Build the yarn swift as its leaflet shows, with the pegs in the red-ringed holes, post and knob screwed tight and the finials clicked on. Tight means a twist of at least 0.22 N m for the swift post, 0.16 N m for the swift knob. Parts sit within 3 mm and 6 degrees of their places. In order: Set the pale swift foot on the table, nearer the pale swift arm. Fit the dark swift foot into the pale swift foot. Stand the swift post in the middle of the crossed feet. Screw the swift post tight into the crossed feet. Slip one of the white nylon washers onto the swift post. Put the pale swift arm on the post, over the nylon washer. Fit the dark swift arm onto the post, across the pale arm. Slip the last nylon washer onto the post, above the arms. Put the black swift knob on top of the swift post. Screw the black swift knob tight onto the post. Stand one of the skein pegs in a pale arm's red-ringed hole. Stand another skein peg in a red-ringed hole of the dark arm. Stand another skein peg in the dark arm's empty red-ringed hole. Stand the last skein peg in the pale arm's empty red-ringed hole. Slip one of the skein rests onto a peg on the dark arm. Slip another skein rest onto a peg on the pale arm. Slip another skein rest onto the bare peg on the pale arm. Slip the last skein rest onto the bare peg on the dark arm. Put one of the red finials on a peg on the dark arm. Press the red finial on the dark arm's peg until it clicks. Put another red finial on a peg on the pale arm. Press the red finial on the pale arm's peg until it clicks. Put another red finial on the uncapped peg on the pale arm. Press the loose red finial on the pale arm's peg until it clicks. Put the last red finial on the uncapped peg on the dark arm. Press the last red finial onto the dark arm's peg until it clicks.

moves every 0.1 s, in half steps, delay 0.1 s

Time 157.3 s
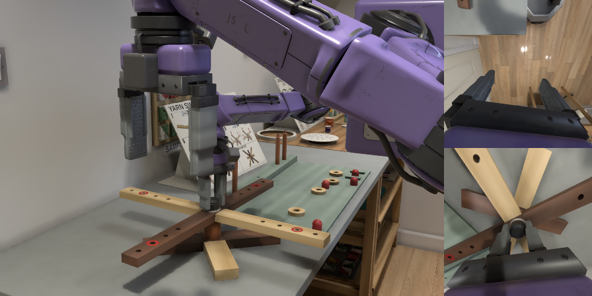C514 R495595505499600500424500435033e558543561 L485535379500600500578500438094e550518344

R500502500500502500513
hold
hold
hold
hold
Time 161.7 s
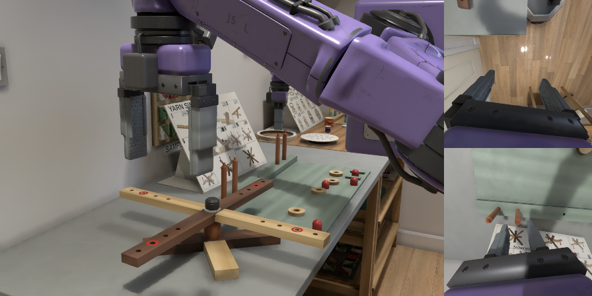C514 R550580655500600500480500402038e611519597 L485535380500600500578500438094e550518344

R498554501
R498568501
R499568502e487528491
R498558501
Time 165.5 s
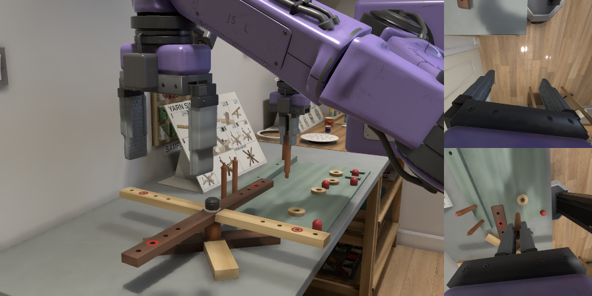C514 R543569545500600500589500454014e609522597 L485535379500600500578500438094e550518344

R494502335500444500500e342546444
R494502335500444500500e342542429
R494504335498444501500e345534410
R494506335498444501500e351528398
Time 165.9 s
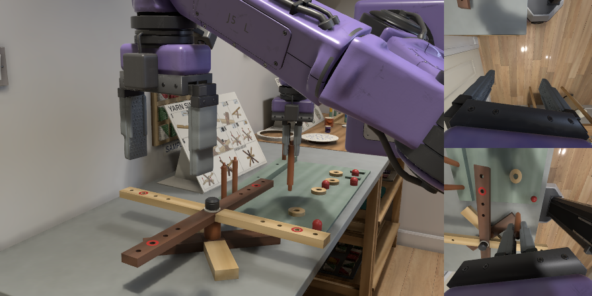C514 R542569520500600500598500481014e585530590 L485535380500600500578500438094e550518344

R494506335498444501500e362524384
R494508335498446501500e375524372
R493510342498448501500e394524366
R494512366498456501500e424528381
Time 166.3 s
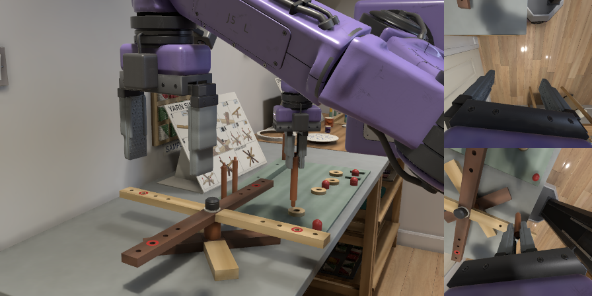C514 R540570493500600500599500513014e559534569 L485535379500600500578500438094e550518344

R497514397498466501500
R498512436498478501500
hold
hold
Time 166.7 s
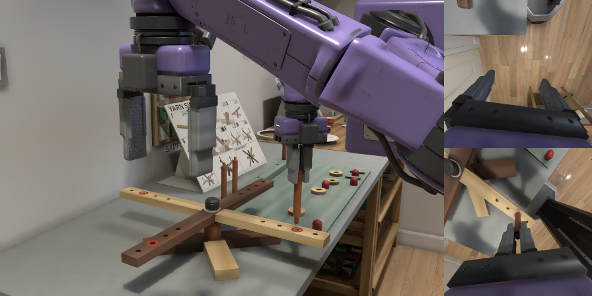C514 R539572477500600500595500530014e553537558 L485535379500600500578500438094e550518344

hold
hold
hold
R500506500
R501514502
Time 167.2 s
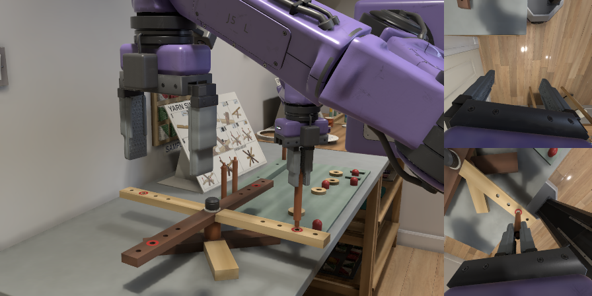C514 R539573476500600500595500532014e553538557 L485535379500600500578500438094e550518344

R503524503
R503530503
R501530502
R500528500
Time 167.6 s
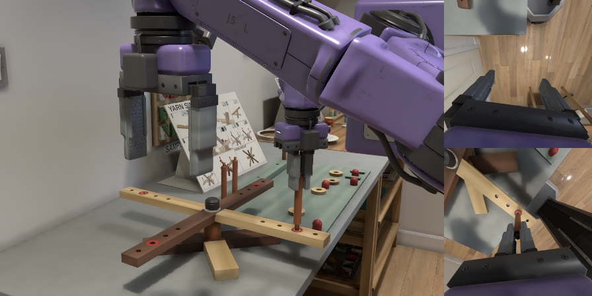C514 R539575477500600500595500531014e554539557 L485535379500600500578500438094e550518344

R500520500
hold
hold
hold
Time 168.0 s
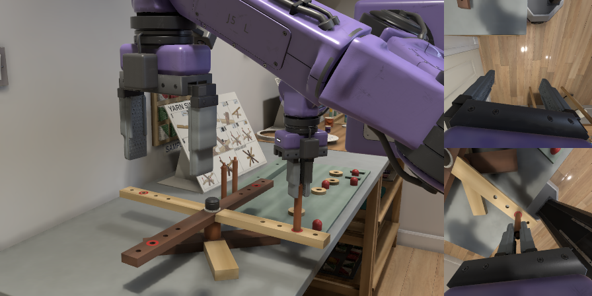C514 R539579477500600500595500531014e556542557 L485535379500600500578500438094e550518344

hold
R500500500500500500524
hold
hold
